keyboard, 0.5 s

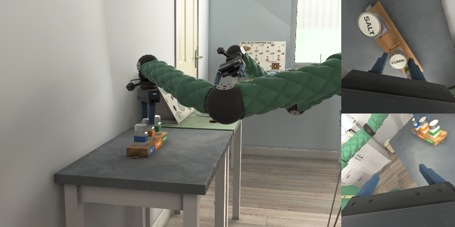R 252 182 1937, -26 49 -83, -79 39 48, 110. L -90 316 1688, -2 100 -2, -47 1 89, 56. Camera 1188, 0 17 99, 100 1 0

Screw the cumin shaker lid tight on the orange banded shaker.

L> d1 i1 q43 l1
